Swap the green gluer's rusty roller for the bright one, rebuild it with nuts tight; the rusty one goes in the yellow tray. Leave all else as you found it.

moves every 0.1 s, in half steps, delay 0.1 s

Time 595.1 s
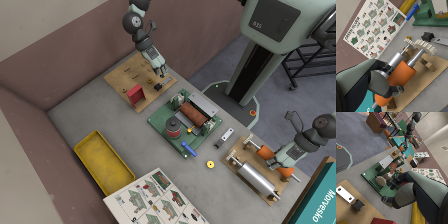C564 R483638362500600500569500427026t512520604i520559605m505559605r492534555e501556430 L584661276501600500573499569035t512486605i519437605m505438605r492465547e651560301

L500498503e491502497
Le493500499
L500496503
hold
hold
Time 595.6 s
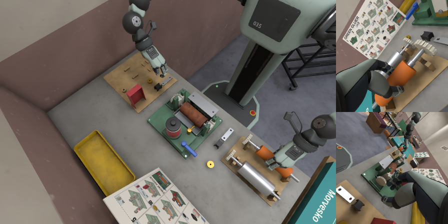C564 R483638362500600500569500427026t512520604i520559605m505559605r492534555e501556430 L584662276500600500573499569035t512486605i519437605m505438605r492465547e650561301

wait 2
L500494506
hold
L499494504t501469490r499499499
hold
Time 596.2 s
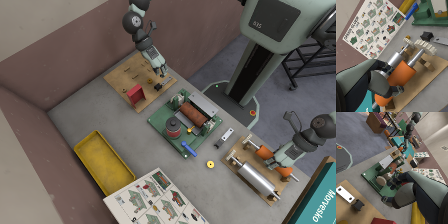C564 R483638362500600500569500427026t512520604i520559605m505559605r492534555e501556430 L584661276500600500573500569035t512486605i519437605m505438605r492464547e650561301

hold
hold
L502500510499502499500
L503506514497502497500
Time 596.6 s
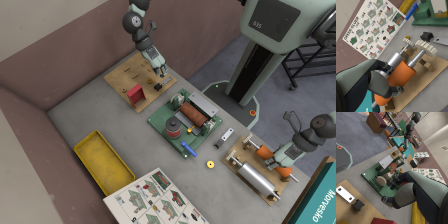C564 R483638362500600500569500427026t512520604i520559605m505559605r492534555e501556430 L584662277501600500573500569035t511485604i519438605m505437605r491464547e650561301

L502512510
L499516504
L500518503
L501516501
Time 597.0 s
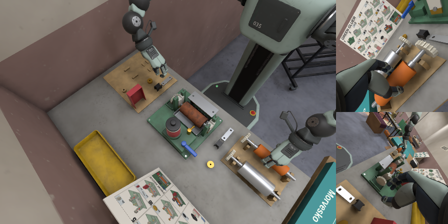C564 R483638362500600500569500427026t512520604i520559605m505559605r492534555e501556430 L584665278502600499573499568035t511485604i519438605m505437605r491464547e648562299

L501512501
L503510503
hold
hold
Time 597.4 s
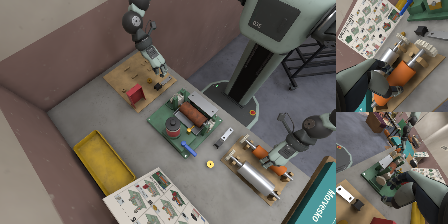C564 R483638362500600500569500427026t512520604i520559605m505559605r492534555e501556430 L584669278502600499573500568035t511486604i519438605m505437605r491464547e647565298

L500500503
Lt504469490
L501496501
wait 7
Rt500499500m500501500 Lt503470491m500516495
Rt500498500i500502500m500502500 Lt501485497i500508499m500508498
Lt500501500i500499500m499500500
L500498503m500499500
Rm500501500
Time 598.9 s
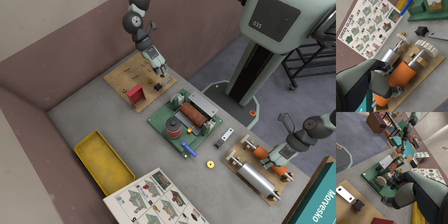C564 R483638362500600500569500427030t512518604i520561605m505560605r492534555e501556430 L584668278502600499573499568038t511488605i520436605m505436606r491464547e647565298

Lt500499500i500499500m500499500
Lt500501500i500499500m500499500
Lt501505500i500495500m500495500r500500501
Lt501508500i500492500m500492500r500501504
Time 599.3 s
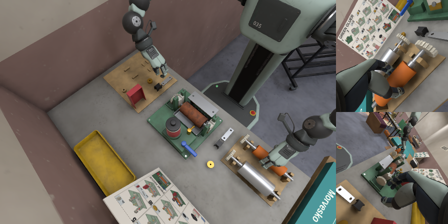C564 R483638362500600500569500427030t512518604i520561605m505561605r492534555e501556430 L584668278502600499573499568040t511488605i519435605m505435606r491464547e647564298

Lt501505500m500494500r501503505
Lt501501500i500497500m500498500r501502506
R504498498499500501500 L501494501
R510498493 L501488501i500501500r500500503
